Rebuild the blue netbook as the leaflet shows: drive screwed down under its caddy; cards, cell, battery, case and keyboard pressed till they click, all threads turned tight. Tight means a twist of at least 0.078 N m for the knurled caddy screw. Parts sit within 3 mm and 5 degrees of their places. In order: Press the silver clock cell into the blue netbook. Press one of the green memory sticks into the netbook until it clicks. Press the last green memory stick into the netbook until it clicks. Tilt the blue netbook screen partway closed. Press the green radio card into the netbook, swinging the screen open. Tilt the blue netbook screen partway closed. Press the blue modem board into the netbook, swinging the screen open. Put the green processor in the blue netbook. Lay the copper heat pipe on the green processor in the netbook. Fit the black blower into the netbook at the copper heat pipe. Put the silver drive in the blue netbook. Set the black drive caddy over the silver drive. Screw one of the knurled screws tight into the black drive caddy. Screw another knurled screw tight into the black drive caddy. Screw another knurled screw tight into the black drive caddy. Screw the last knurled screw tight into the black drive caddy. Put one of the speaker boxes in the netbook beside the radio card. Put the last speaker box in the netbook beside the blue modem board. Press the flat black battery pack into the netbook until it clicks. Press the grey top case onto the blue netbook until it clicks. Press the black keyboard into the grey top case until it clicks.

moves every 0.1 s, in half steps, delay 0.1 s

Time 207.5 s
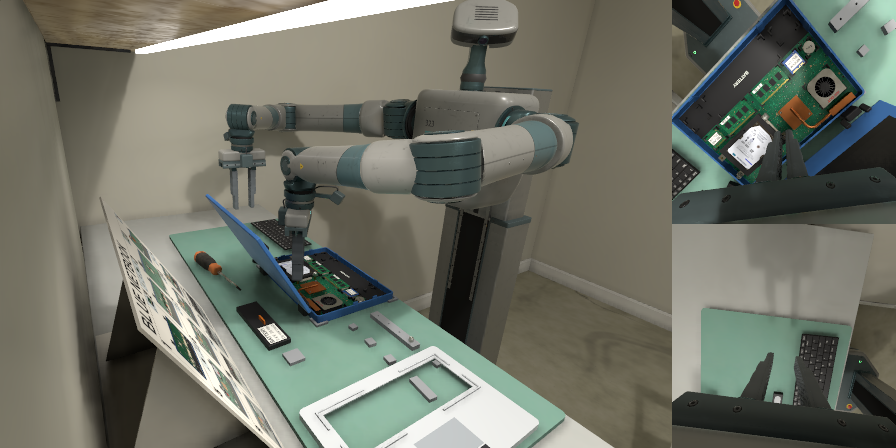C520 R433594533500600500584500554038e457531614 L484609452500600500488500401008e544527393

L504498499498642501500
L504498499498642501500
L504498499500642500500e497494503
L504498499500642500500
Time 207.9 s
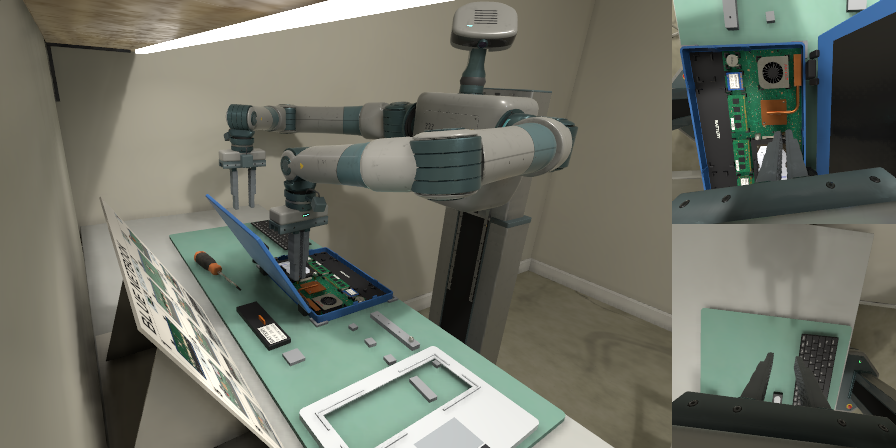C520 R433594533500600500584500554038e457532614 L484609452500600500417500444008e544526393

L504498499498642501500
L502498499498642501500
L502498499498642501500e497500503
L502498499500642500500
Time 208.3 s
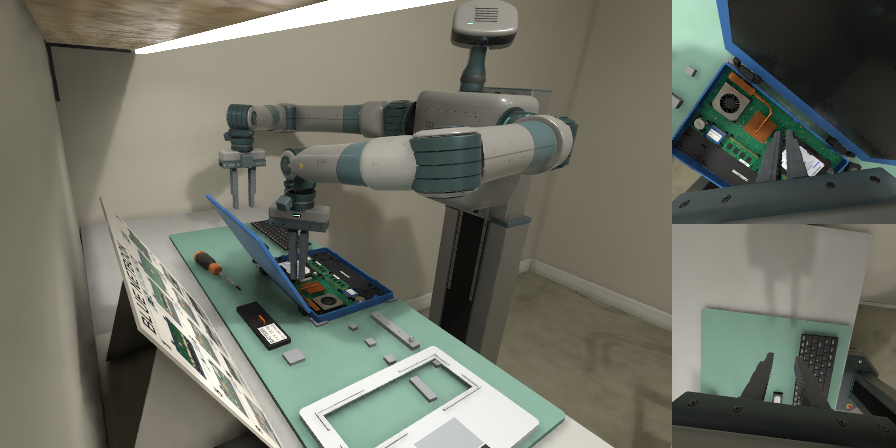C520 R433594533500600500584500554038e457532614 L484609452500600500403500525008e544525394

L502498499500642500500
L502498499500642500500e495496504
L502498499500642500500
L502498499500642500500
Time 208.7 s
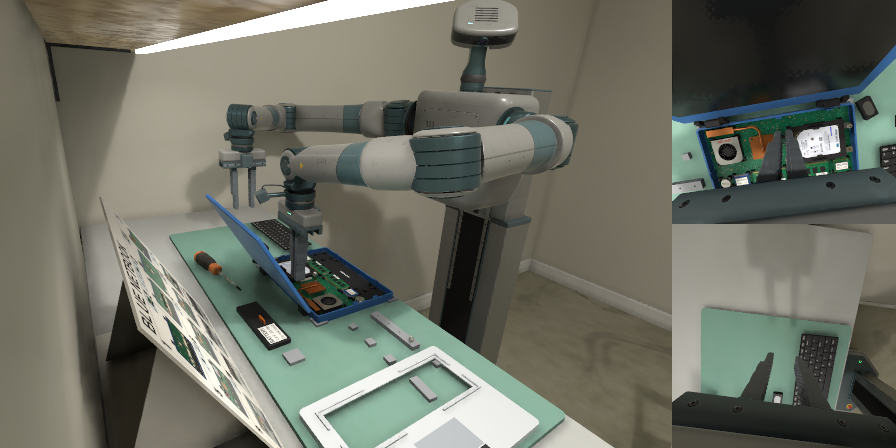C520 R433594533500600500584500554038e457532614 L484609452500600500455500589008e544525394

L502498499500642500500e500500500
L502498499500642500500
L502498499500618500500
L502498499500572500500
